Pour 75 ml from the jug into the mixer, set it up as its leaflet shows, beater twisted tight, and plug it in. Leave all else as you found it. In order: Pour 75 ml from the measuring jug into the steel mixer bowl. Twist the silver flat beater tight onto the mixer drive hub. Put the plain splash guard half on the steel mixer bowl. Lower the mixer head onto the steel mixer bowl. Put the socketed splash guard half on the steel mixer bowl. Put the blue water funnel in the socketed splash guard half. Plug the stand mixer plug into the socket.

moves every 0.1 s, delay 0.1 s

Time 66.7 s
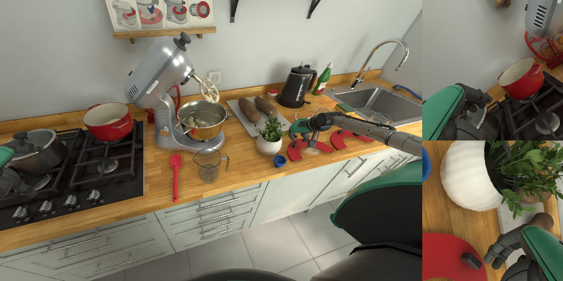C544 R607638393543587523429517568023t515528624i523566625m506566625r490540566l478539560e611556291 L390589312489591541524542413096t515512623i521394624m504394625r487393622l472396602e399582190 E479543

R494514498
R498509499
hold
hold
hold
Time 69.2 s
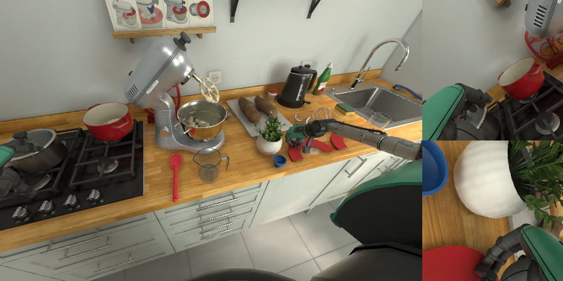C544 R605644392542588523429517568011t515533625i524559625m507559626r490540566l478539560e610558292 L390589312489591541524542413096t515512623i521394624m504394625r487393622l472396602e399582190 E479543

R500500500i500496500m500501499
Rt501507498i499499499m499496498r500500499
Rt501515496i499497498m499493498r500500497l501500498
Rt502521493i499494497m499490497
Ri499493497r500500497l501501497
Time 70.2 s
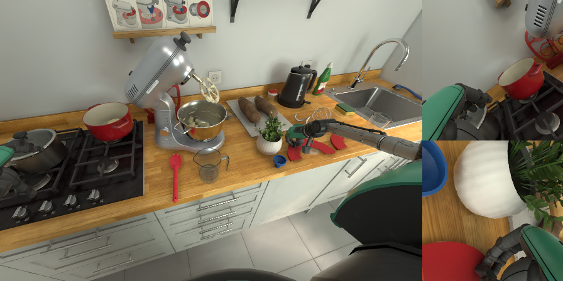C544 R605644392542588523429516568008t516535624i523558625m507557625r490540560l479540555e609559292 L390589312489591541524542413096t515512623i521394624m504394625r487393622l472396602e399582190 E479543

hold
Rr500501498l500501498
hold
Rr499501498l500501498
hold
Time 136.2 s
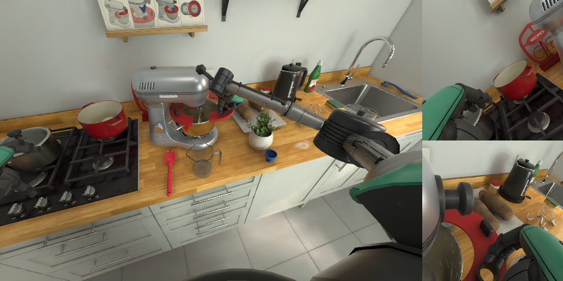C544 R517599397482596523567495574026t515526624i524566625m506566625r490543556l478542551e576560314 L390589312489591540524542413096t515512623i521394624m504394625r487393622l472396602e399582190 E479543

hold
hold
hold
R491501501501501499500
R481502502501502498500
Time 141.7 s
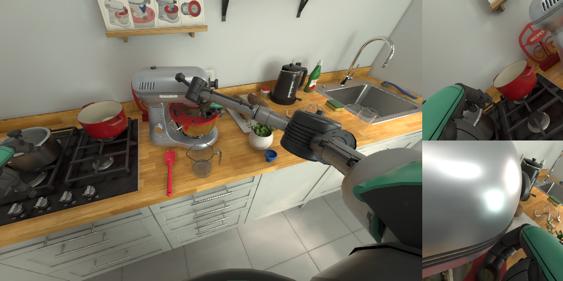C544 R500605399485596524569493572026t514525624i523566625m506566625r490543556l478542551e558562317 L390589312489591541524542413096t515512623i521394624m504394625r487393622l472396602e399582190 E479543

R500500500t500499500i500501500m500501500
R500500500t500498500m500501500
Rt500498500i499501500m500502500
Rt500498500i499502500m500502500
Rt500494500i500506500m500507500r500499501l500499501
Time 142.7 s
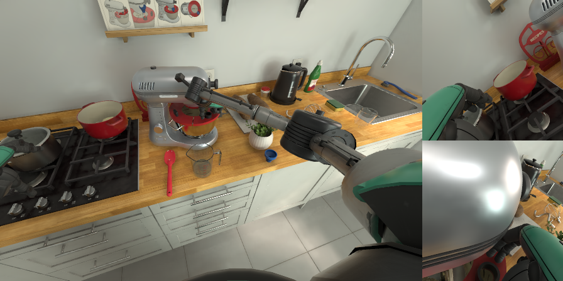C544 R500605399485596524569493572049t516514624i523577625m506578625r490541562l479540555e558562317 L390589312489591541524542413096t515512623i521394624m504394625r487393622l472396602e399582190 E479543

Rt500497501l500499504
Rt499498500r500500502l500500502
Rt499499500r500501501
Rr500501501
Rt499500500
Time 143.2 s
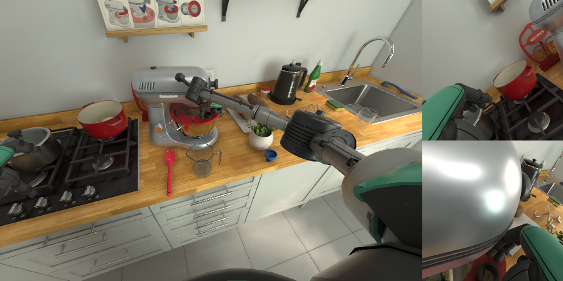C544 R500605399485596524569493572049t516513625i523577625m507578625r490540566l478539560e558562317 L390589312489591541524542413096t515512623i521394624m504394625r487393622l472396602e399582190 E479543

hold
Rt499501500
hold
Rt498501500
Rt498502500
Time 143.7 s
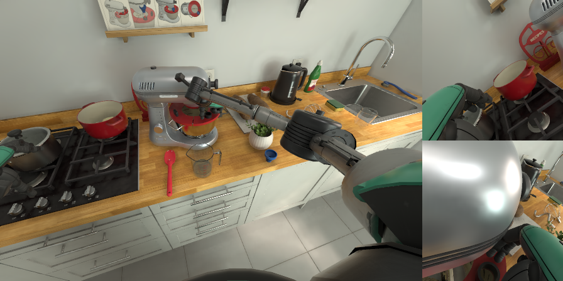C544 R500605399485596524569493572049t516514625i523577625m507578625r490540566l478539560e558562317 L390589312489591541524542413096t515512623i521394624m504394625r487393622l472396602e399582190 E479543

hold
hold
Rt498502500
hold
hold
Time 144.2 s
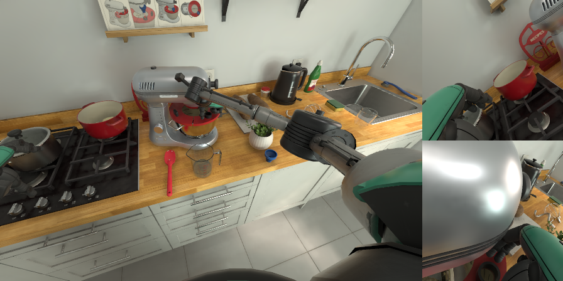C544 R500605399485596524569493572048t515515625i523577625m507578625r490540566l478539560e558562317 L390589312489591541524542413096t515512623i521394624m504394625r487393622l472396602e399582190 E479543

R506492500t499502500
R513484499t499502499
R524481497
R533485494t501497500i500503500m500502500
R542489486500501501500t501491501i500508500m500508500
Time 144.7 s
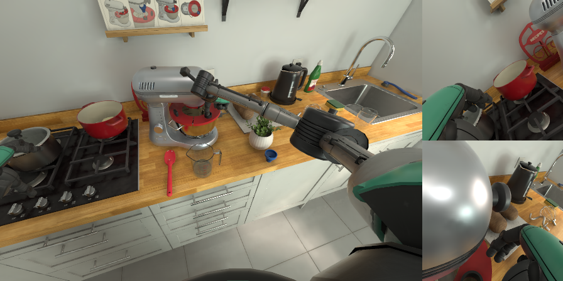C544 R507599398485596525569492572046t514517624i523577625m507578625r490540566l478539560e564561317 L390589312489591540524542413096t515512623i521394624m504394625r487393622l472396602e399582190 E479543

R547492479501503501500t501487501i500512500m500512500e550497487
R551496471501506501500i500510500e552496482
R552500466501509502500e552496477
R554503467502510503500e551493473
R556507470502512503500
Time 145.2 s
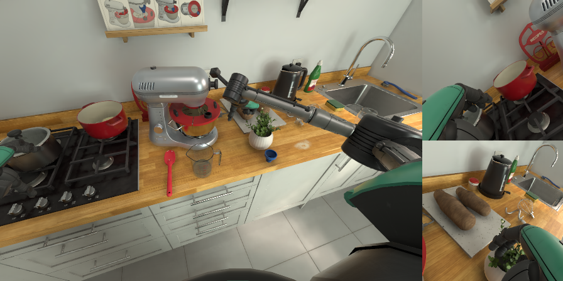C544 R533597385485595529576493564071t515504625i523590626m507590625r490540566l478539560e589559309 L390589312489591541524542413096t515512623i521394624m504394625r487393622l472396602e399582190 E479543

R557512475502514504500
R556519479502515504500
R552529483503516504500
R546537485503517504500
R535542488503516504500
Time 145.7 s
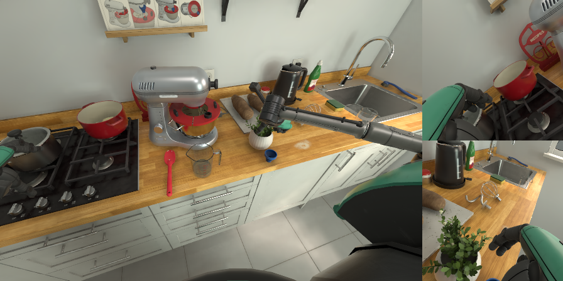C544 R561607374487592537591496542072t515504625i523590626m507590625r490540566l478539560e610553294 L390589312489591541524542413096t515512623i521394624m504394625r487393622l472396602e399582190 E479543

R525541491502513504500
R515534493501510503500
R509523496501507501500
R504512498
R502504499500501500500
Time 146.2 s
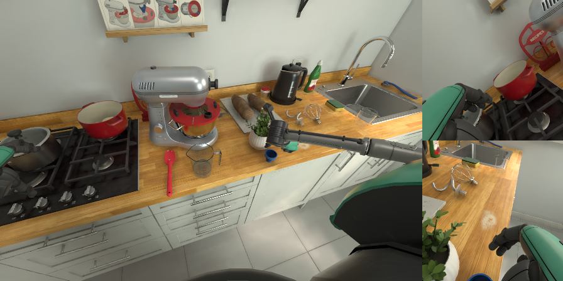C544 R572625370490590543597499523072t515504625i523590626m507590625r490540566l478539560e612556290 L390589312489591540524542413096t515512623i521394624m504394625r487393622l472396602e399582190 E479543

hold
hold
hold
hold
hold
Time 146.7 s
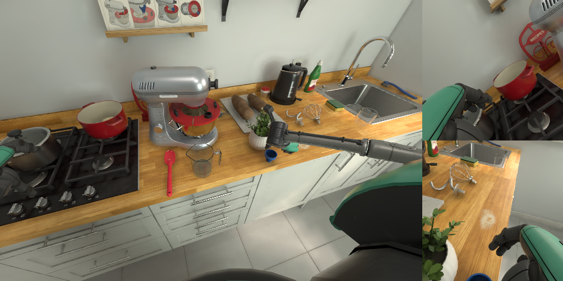C544 R572625370490590543597500523072t515504625i523590626m507590625r490540566l478539560e612556290 L390589312489591541524542413096t515512623i521394624m504394625r487393622l472396602e399582190 E479543

hold
hold
hold
hold
hold
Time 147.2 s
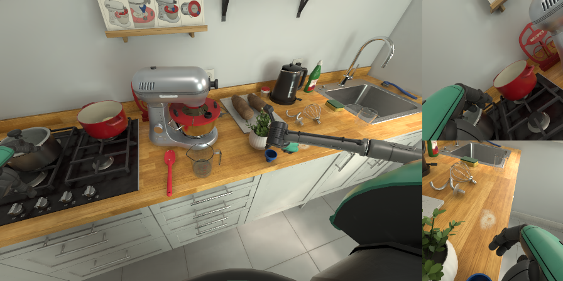C544 R572625370490590543597500523072t515504625i523590626m507590625r490540566l478539560e612556290 L390589312489591541524542413096t515512623i521394624m504394625r487393622l472396602e399582190 E479543

hold
R498508500
R497517501e494507504
R497523502e493509505
R497523503
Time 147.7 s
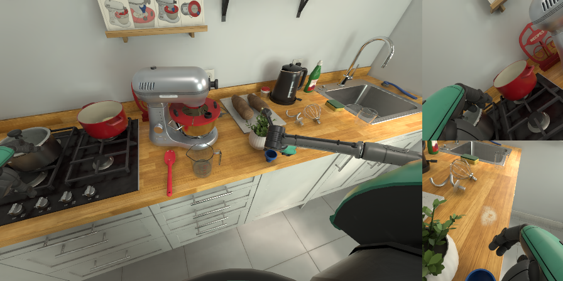C544 R571630370490590543597499523072t515504625i523590626m507590625r490540566l478539560e611558290 L390589312489591541524542413096t515512623i521394624m504394625r487393622l472396602e399582190 E479543

R498521501
R498517501
R499515500
R500513500
R500508500
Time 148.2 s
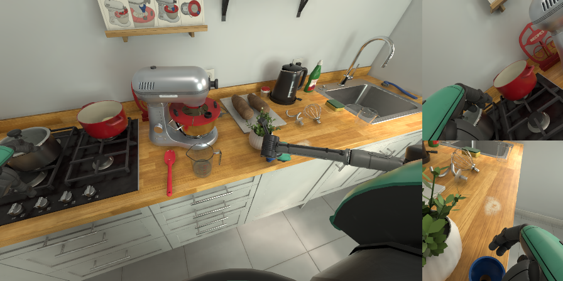C544 R570639371490590543597500523072t515504625i523590626m507590625r490540566l478539560e608563292 L390589312489591541524542413096t515512623i521394624m504394625r487393622l472396602e399582190 E479543

hold
hold
Ri500498500m500497500
Rt500502500i500496500m500495500
Ri500496500
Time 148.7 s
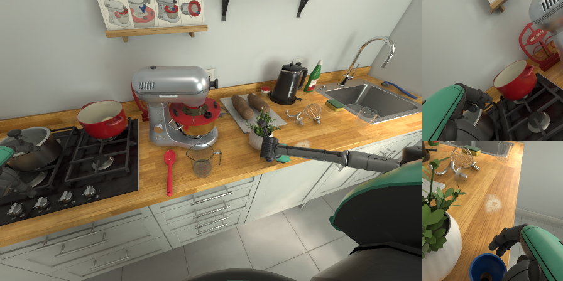C544 R570641371490590543597500523070t515504625i523589625m507588625r490540566l478539560e607564292 L390589312489591541524542413096t515512623i521394624m504394625r487393622l472396602e399582190 E479543

Rt500503500i500496500m500495500
Ri500495500m500495500
Rt500502500m500495500
Rt500503500i500495500m500495500
Ri500495500m500495500
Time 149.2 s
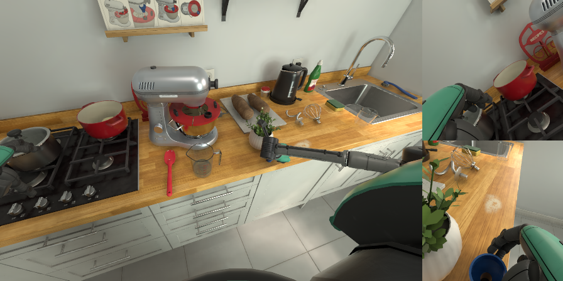C544 R570641371490590543597500523060t515507625i523582625m507580626r490540566l478539560e607564292 L390589312489591540524542413096t515512623i521394624m504394625r487393622l472396602e399582190 E479543

Rt500503500i500495500m500495500
Rt500503500i500495500m500495500
Ri500495500m500495500
Rt500499500i500495500m500499500
Ri500495500
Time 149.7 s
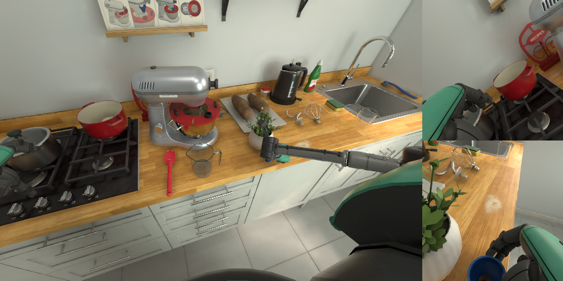C544 R570641371490590543597500523050t515509625i523575626m507574626r490540566l478539560e607564292 L390589312489591541524542413096t515512623i521394624m504394625r487393622l472396602e399582190 E479543

Rt500504499i500499499m500498499
Rt500510499i500498499m500495498r500500498l501500498
Rt501514499i500497499m499494498r500500497
Ri499495500l501500497
Rt501513499i499493499m500493499r500500497
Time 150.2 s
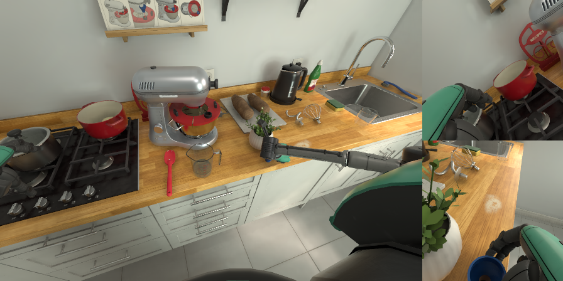C544 R570641371490590543597500523048t515511624i524574625m506573625r490540564l479539558e607564292 L390589312489591541524542413096t515512623i521394624m504394625r487393622l472396602e399582190 E479543

Rr500500497l501500498
Rl500500498
Rr500500497l500500498
hold
Rt500513499r500501497l500501498
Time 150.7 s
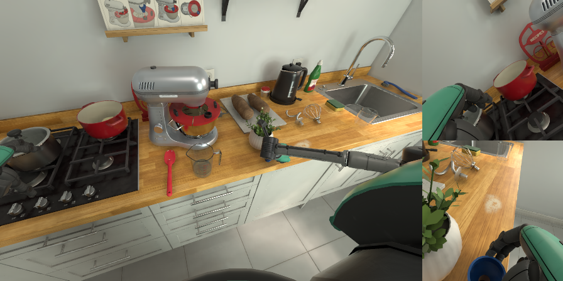C544 R570641371490590543597500523048t515510624i523573625m507573625r490540560l479540555e607564292 L390589312489591541524542413096t515512623i521394624m504394625r487393622l472396602e399582190 E479543

hold
hold
Ri500494499r500501498l500501498
hold
hold
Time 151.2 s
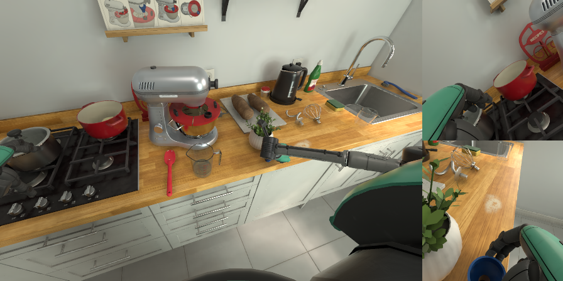C544 R570641371490590543597500523048t515510624i524573625m507573625r490541557l478541552e607564292 L390589312489591541524542413096t515512623i521394624m504394625r487393622l472396602e399582190 E479543

Rr499502499
hold
hold
hold
hold
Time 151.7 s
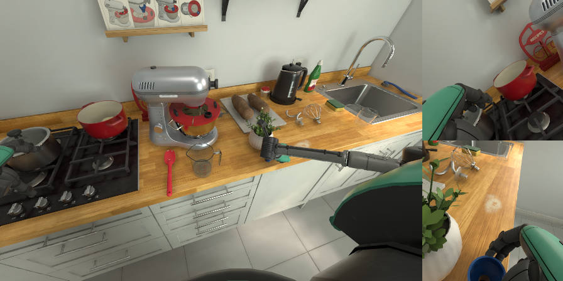C544 R570641371490590543597500523048t515510624i524573625m507573626r490543556l478541551e607564292 L390589312489591541524542413096t515512623i521394624m504394625r487393622l472396602e399582190 E479543

hold
hold
hold
hold
hold
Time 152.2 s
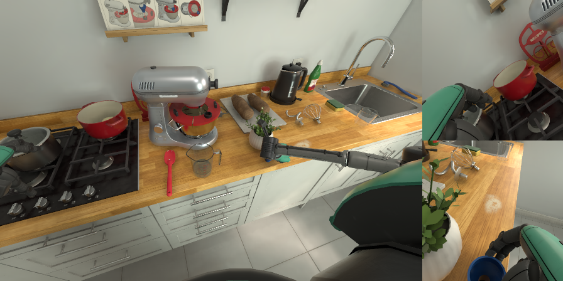C544 R570641371490590543597500523048t515510624i524573625m507573626r490543556l478541551e607564292 L390589312489591541524542413096t515512623i521394624m504394625r487393622l472396602e399582190 E479543

R500490499
R500479498
R500468495
R496462491
R482460487500497500500
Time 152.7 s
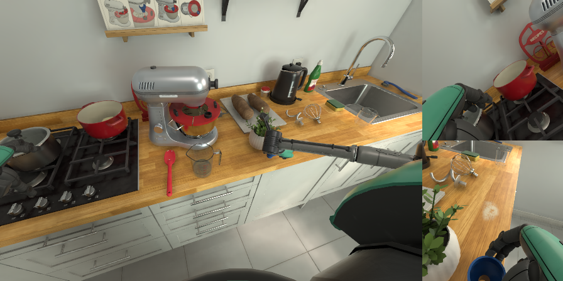C544 R570631369490590543597499523048t515510624i524573625m507573626r490543556l478541551e610560291 L390589312489591540524542413096t515512623i521394624m504394625r487393622l472396602e399582190 E479543

R466460484500494500500
R454463487500492500500t502513499i499494499m499493498
R448466495500491500500e484507516
R446469506499491500500
R446471516499491500500
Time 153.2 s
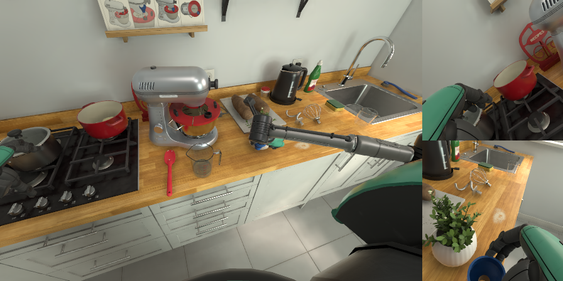C544 R550611364485590541594499535048t516510624i524573625m506572625r490543556l478541551e608558294 L390589312489591541524542413096t515512623i521394624m504394625r487393622l472396602e399582190 E479543

R449474526500492500500
R452475533501493501500
R456476538500494501500t499513499e458501527
R460476540500494500500e458495525
R466476535501496500500e463493520
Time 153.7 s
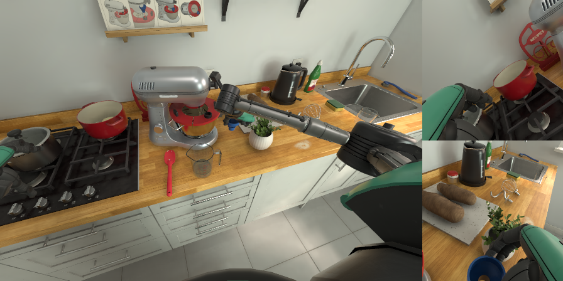C544 R524598380480590538588500547048t516510624i524573625m506572625r490543556l478541551e588563308 L390589312489591540524542413096t515512623i521394624m504394625r487393622l472396602e399582190 E479543

R472478526501497500500
R478488518
R482497513
R490501507
hold
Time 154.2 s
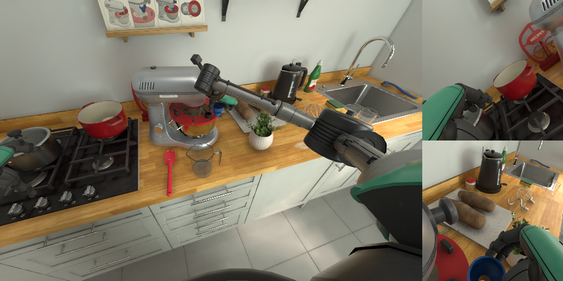C544 R510591391479590538586500550048t515510624i524573625m506572625r490543556l478541551e571561315 L390589312489591540524542413096t515512623i521394624m504394625r487393622l472396602e399582190 E479543

hold
hold
hold
R500500500
hold
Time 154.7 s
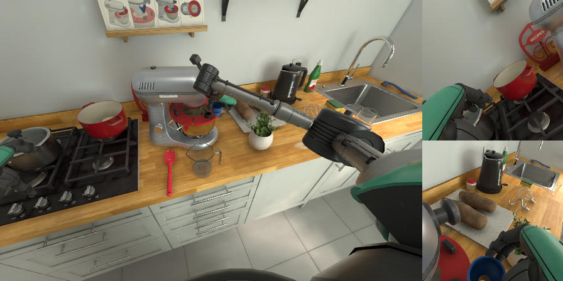C544 R510591391478590538586499550048t515510624i524573625m506572625r490543556l478541551e570561316 L390589312489591541524542413096t515512623i521394624m504394625r487393622l472396602e399582190 E479543

hold
hold
hold
hold
hold
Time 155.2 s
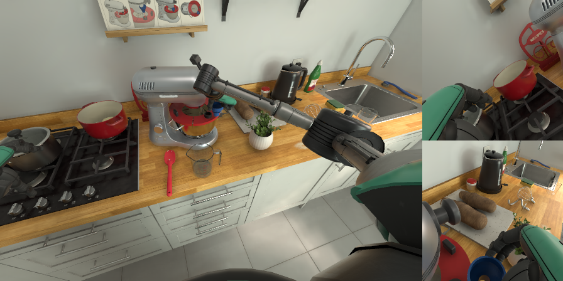C544 R510591391478590538586499550048t515510624i524573625m506572625r490543556l478541551e570561316 L390589312489591540524542413096t515512623i521394624m504394625r487393622l472396602e399582190 E479543

hold
hold
R492501507499500500500
R485502513498500499500
R480503516
